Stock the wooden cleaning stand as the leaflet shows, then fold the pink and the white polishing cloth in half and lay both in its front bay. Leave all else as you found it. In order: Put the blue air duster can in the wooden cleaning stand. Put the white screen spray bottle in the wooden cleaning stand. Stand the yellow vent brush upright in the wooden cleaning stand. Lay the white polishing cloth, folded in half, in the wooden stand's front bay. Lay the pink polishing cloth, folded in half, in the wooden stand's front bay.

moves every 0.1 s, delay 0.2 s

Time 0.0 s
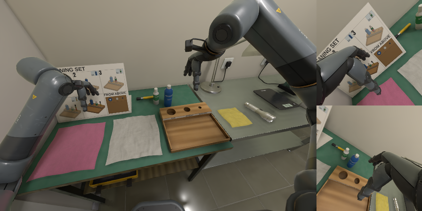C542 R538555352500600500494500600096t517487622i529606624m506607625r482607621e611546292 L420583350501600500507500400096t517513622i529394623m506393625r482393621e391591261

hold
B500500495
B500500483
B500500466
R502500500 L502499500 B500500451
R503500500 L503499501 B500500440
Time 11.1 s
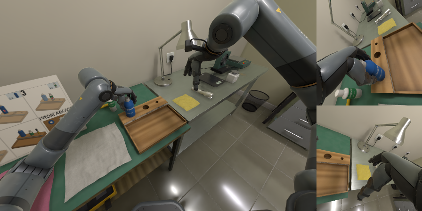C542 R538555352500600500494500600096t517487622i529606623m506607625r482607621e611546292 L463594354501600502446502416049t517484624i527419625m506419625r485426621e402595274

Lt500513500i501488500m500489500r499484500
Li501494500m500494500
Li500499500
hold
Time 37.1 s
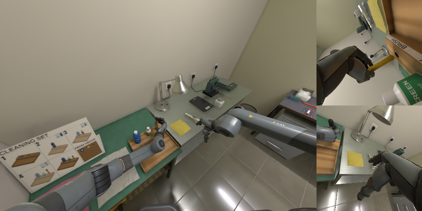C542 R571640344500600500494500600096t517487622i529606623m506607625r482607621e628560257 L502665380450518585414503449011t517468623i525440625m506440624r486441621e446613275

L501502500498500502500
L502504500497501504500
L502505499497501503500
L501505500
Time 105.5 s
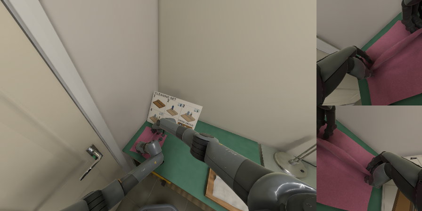C542 R498697377500600502414499551013t517534622i525567624m506561624r486562621e546597300 L475695339499600499585500448012t516466625i526423625m506452625r487452621e446623256

Rt501505499i500499500m500499500r500499500 Lt502485496i499507499m500504498r499494500
Rt501504499i500499500m500498500r500499500 Lt502483494i499508498m500505497
Rt501504499r500499500
Ri500499500r500499500 L496504500t502484495i500503500
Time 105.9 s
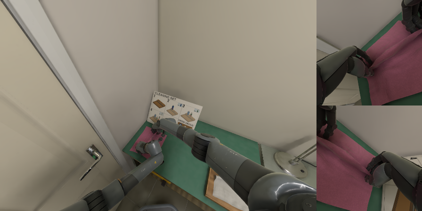C542 R498697377500600502414499551010t517536622i525566624m506561624r486562621e547597299 L475695339499600499585500448009t516464625i526427624m506451626r487448621e446623256

R499502500i500499500r500499500
Rt500502500i500499500m500499500r500499500
Rr500499500
Rr500499500
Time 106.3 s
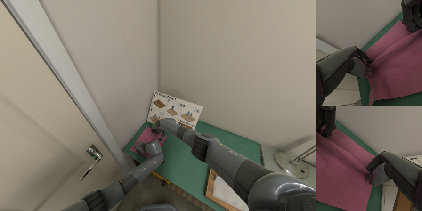C542 R498697377500600502414499551005t518540621i525564623m506559624r486560621e547597299 L475695339499600499585500448004t517461625i525432624m506450626r487446621e446623256

Rt500503500i500498500m500499500r500498500 Lt501485495
R500503500t501510496i499493498m500496498 Lt502476491i500505499m500509496
Rt502519491i499488496m500493497 Lt504468485i499510497m500511494
Rt502518491i499488496m500493497r500499500 Lt504468485i499510497
Ri499490497 Lr500501500
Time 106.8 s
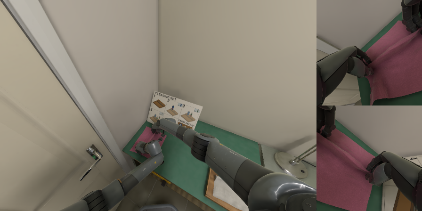C542 R498697377499600503414498551002t518542621i525564623m506558624r486559621e546597299 L475695339499600499585501448003t517461625i525432624m506450626r487446621e446623256

Lm500512494
hold
Rt503518491i499489496m500492497r500499500 Lt502473486i500507498m500513494
R501497501t504526485i499484494m500489496 L497498499t504465479i499512496m500516492
R501490500t504527484i499483493m500489495 L498492499t504464477i499513495m500516491
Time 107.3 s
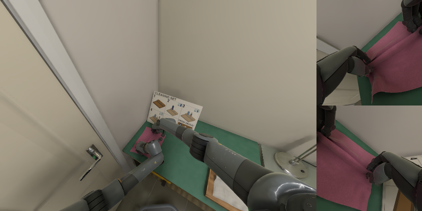C542 R498697377499600503414498551000t518546620i525560623m506557623r487557621e546597299 L475695339499600499585501448000t520453623i525438623m506449626r487447621e446623256

R501481499t505528484m500488495r500499500 L499484499
R501474498i499482493 L500477499
R500476498r500499500 L500478500t503468479
R500482498t505528483i498481492m500487494r500499500 L500484500
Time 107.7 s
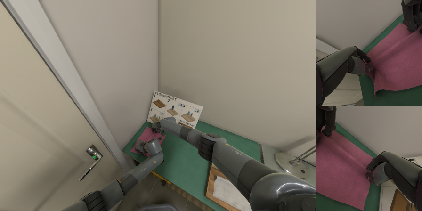C542 R498694376500600502414499551000t518546620i525560623m506557624r487557621e557598299 L475693338499600499586501448000t521449621i525435623m506451626r487447621e446623254

R500490499r500499500 L499492500
Rr500499500
hold
hold
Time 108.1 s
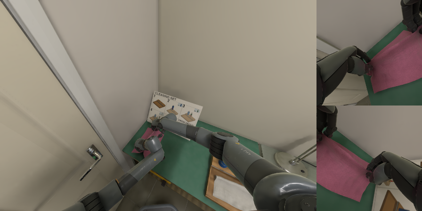C542 R498685376500600502414499551000t518547620i525561623m506557624r487555621e565597300 L475684339499600499586501448000t521448621i525435623m506451625r487447621e444623254

hold
R500490500499500500500e505493504 L500491500501500499500
R500479501498500500500 L500481500
R501469500 L501471499501500499500
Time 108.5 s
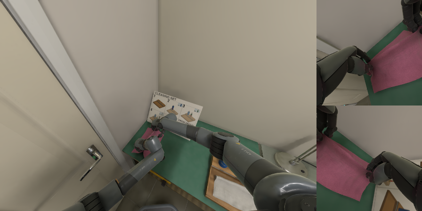C542 R498684376500600502414499551000t518547620i525561623m506557624r487555621e566597300 L475684339499600499586501448000t521447621i525434623m506451625r487447621e444623254

R503463497499500500500 L503464498e496501500
R509461494 L508462494e499500501
R515464490500502500500 L514465491500501500500e503500500
R524473483500506500500 L517473489500506500500
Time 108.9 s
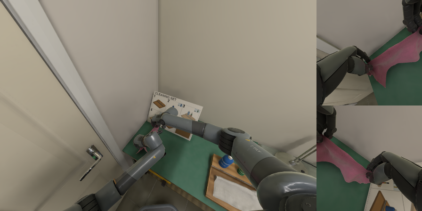C542 R499670375500600500414500552000t518547620i525561623m506557624r487555621e574592301 L476670338500600500586500448000t521447621i525434623m506451625r487447621e443623253

R532483477499510500500 L518482488500511501500t503470480
R538491473499513501500 L522490485500513500500
R541496470499513501500 L526495483499513500500
R541499469500513500500 L527498483499513500500
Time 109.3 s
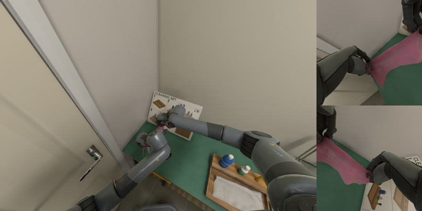C542 R510659368500600501421500561000t518547620i525561623m506557624r487555621e591589296 L483660333500600501579501439000t521447621i525434623m506452625r487447621e443624252

R542500469500513500500 L528500483500512500500
R541501469499512500500 L529500483500512500500
R541502469499512500500t505528483 L529500483500513500500e502500500
R540502468499512500500m500487494 L529500484500513500500e502500501
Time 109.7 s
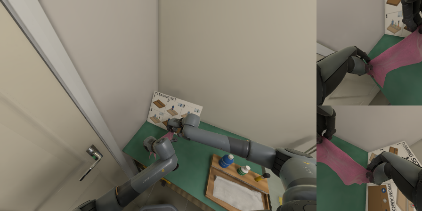C542 R529658354499600501434499575000t518547620i525560623m506557624r487555621e608589280 L496659325500600500566500425000t521447621i525434623m506452625r487447621e444624249

R539501468499512500500 L529500484500512499500e504500500
R539500468500512499500i498481492 L529500484500512499500
R539501469500512499500 L529500485500512500500
R537501470500512500500m500487494 L529499485500512500500
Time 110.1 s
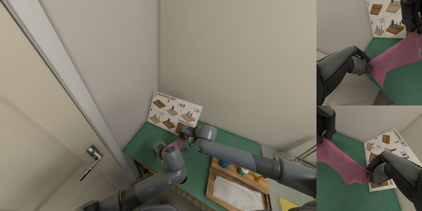C542 R546659341499600500450500586000t518547620i525561623m506557624r487555621e620585262 L509659318500600500550500414000t521447621i525434623m506452625r487447621e445624249

R534501472499511500500r500499500 L528499486500511500500
R526501478499509500500 L521500490499509500500
R517501485500506500500 L514500494499506499500
R508500493m500487494 L506500497500503499500
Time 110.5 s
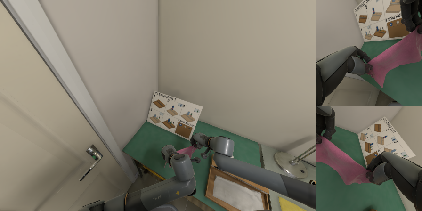C542 R562659328500600500465500594000t518547620i525560623m506556624r487554621e626577245 L521659312499600500535501406000t521447621i525434623m506452625r487447621e449624250

hold
Re501497503
Ri498480492
Rt505529483
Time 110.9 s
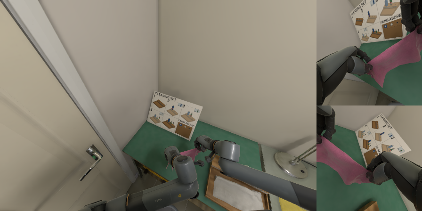C542 R565659325500600500468499595000t518547620i525560623m506556624r487554621e628574240 L524658311500600500531500405000t521447621i525434623m506452625r487447621e450624250

L500500500
Rt505529482
Rt505529482m500486493r500499500
hold
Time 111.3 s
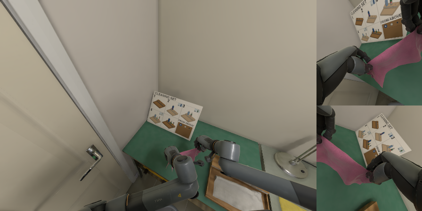C542 R565659325500600500468500595000t518547620i525560624m506556625r487554621e628573241 L524658311500600500531500405000t521447621i525434623m506452625r487447621e450624250

hold
hold
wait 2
B500500499
B500500493
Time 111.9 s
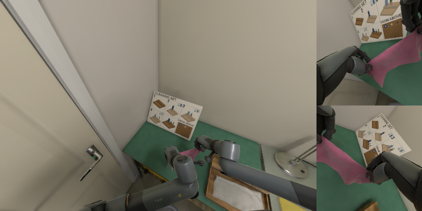C542 R565659325500600500468500595000t518547620i525560624m506556625r487553621e628573241 L524658311500600500531500405000t521447621i525434623m506452625r487447621e450624250

B500500483
B500500470
R501500499500501500500 B500500459
R502500498 L502500499 B500500450
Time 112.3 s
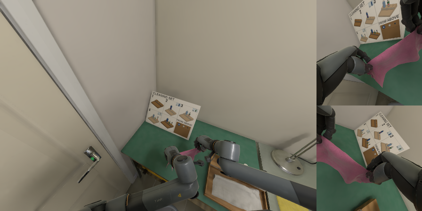C542 R565659325500600500468500595000t518547620i525560624m506556625r487553621e628573242 L524658311500600500531500405000t521447621i525434623m506452625r487447621e450624249

B500500442
B500500435
R500500500 B500500429
B500500425
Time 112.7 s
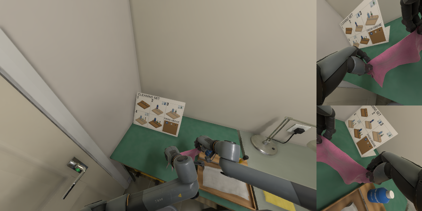C542 R565659325500600500469500595000t518547620i525560624m506556625r487553621e627573244 L524659311500600500531500405000t521447621i525434623m506452625r487447621e449624248

B500500422
B500500422
B500500423
Ri498479491 B500500426
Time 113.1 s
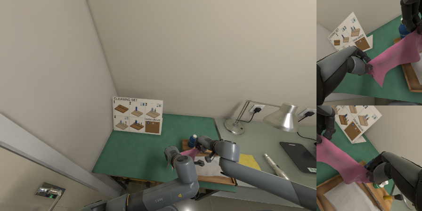C542 R566659325500600500469500595000t518547620i525560624m506556625r487553621e627573244 L524659311500600500531500405000t521446620i525434623m506452625r487447621e449624248

B500500430
B500500437
B500500444
B500500453
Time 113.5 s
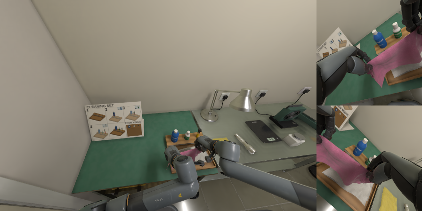C542 R566659325500600500469500595000t518547620i525560624m506556625r487553621e627573244 L524659311500600500531500405000t521446620i525434623m506452625r487447621e449624249

B500500462
B500500473
R499500501 B500500484
R498500501t505529482 L498500501
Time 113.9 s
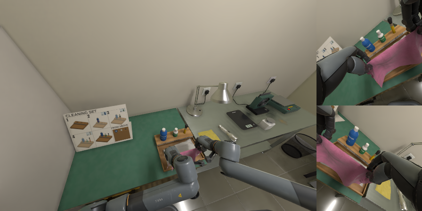C542 R565659325500600500469500595000t518547620i525560624m506556625r487553621e627573242 L524659311500600500531500405000t521446620i525434623m506452625r487447621e450624249

hold
hold
hold
hold
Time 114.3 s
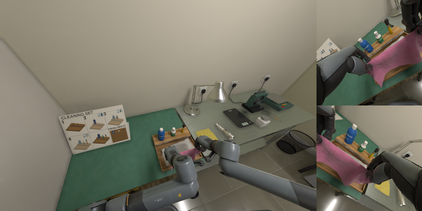C542 R565659325500600500469500595000t518547620i525561624m506556625r487553621e628574241 L524659311500600500531500405000t521446620i525434623m506452625r487447621e450624250

hold
hold
hold
hold
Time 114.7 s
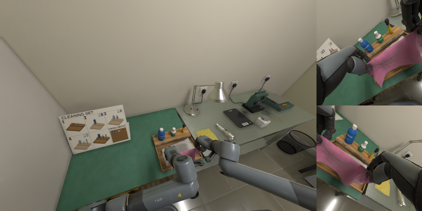C542 R565659325500600500469500595000t518547620i525561624m506556625r487553621e628574241 L524659311500600500531500405000t521446620i525434623m506452625r487447621e450624250

hold
hold
hold
R502508498500501500500 L502508499500501500500
R504516497 L503517498500502500500
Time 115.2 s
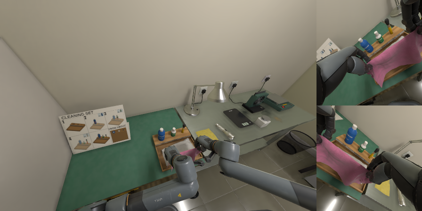C542 R565659325500600500469500595000t518547620i525561624m506556625r487553621e628574241 L524659311500600500531500405000t521446620i525434623m506452625r487447621e450624250

R502524501500501500500 L501524502
R498529508 L498529509
R495529516 L495529516
R494525521 L493525521
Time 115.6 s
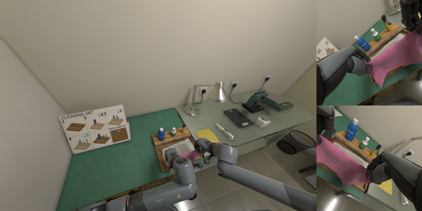C542 R566665325500600500470500596000t518547620i525561624m506556625r487553621e626579240 L525665311500600500529500404000t521446620i525434623m506452625r487447621e450624250

R493522525 L492523525
R492520526 L492521526e500496514
R492518524 L492518524e500496515
R492517523 L492516523
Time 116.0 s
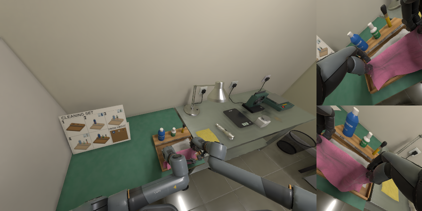C542 R563678335500600500470500596000t518547620i525561624m506556625r487553621e620591245 L522678321500600500530500404000t521446620i525434623m506452625r487447621e450624252

R493515523 L492515522
R494513521 L493513521
R495510518 L494511518
R496508514 L496508514
